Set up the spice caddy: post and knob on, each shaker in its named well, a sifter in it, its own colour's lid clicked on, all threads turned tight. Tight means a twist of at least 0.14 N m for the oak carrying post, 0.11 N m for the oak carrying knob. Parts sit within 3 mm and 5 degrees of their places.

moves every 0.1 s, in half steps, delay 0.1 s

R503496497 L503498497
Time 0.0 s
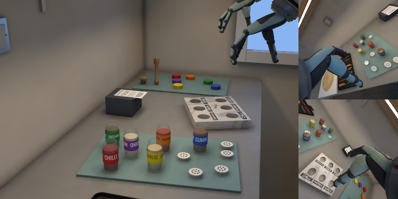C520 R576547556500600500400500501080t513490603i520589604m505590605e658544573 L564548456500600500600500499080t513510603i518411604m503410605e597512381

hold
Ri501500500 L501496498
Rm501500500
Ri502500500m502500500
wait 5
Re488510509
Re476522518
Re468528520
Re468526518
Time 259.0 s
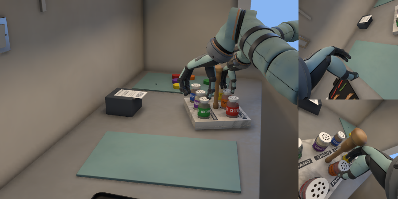C520 R575602563500600501466499594046t513510605i520569606m505569605e649549577 L532571460499600501585501447047t513490604i520431605m506431606e571545377

R503472512498492500500t500494500i500506500m500506500
R504466534500482500500t500495500
R503466553500472500500
R493468564500466500500
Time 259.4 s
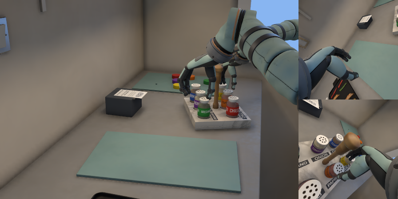C520 R575598567500600500459500591056t513505605i520574606m505574605e653549578 L531571460499600501585501447047t513490604i520431605m506431606e571545377

R481472563500464500500
R457478552500464500500
R431486538500466502500
R410496520500468502500
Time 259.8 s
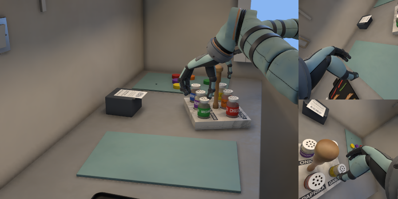C520 R572593579501600500439501580058t513504605i520575606m505574605e658552580 L532571460499600501585501447047t513490604i520431605m506431606e571545377

R400502504502470501500
R399502490502474501500
R404504481500478502500
R424504478500484502500
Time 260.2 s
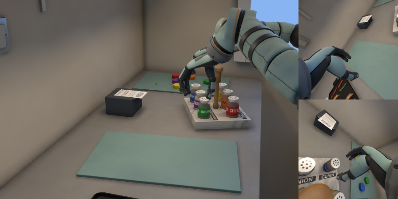C520 R549593583501600500421501561058t513504605i520575606m505574605e642556576 L531571460499600501585501447047t513490604i520431605m506431606e571545377

R449504478500488502500
R475500484
R494498493
hold
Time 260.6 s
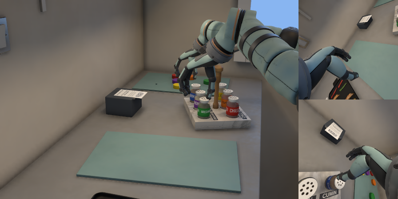C520 R537594580501600500416501554058t513504605i520575606m505574605e631558571 L531571460499600501585501447047t513490604i520431605m506431606e571545377

hold
hold
B502494500
B506483500
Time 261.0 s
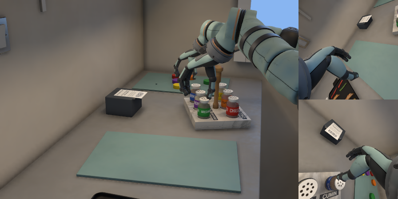C520 R537594580500600500416500554058t513504605i520575606m505574605e631558571 L532571460499600501585501447047t513490604i520431605m506431606e571545377

B511471500
B514460500
B517452500
B520445500
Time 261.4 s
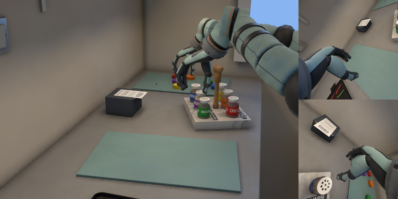C520 R536594594501600500416500554058t513504605i520575606m505574605e630558583 L531571474499600501585501447047t513490604i520431605m506431606e571545390

B521442499
B521442499
B520444500
B518448500
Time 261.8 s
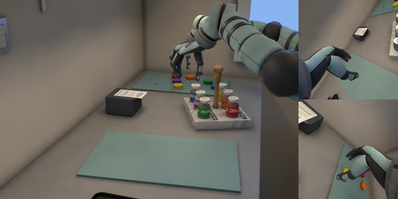C520 R535595619500600500416500554058t513504605i520575606m505574605e629558610 L529571499499600501585501447047t513490604i520431605m506431606e569545415

B516455499
B513465499
B509476500
B504488500
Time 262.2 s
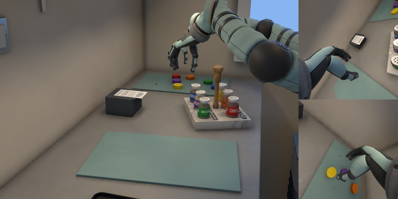C520 R534595641500600499416500554058t513504605i520575606m505574605e629558631 L529571521499600500585501447047t513490604i520431605m506431606e568545436

hold
hold
hold
hold
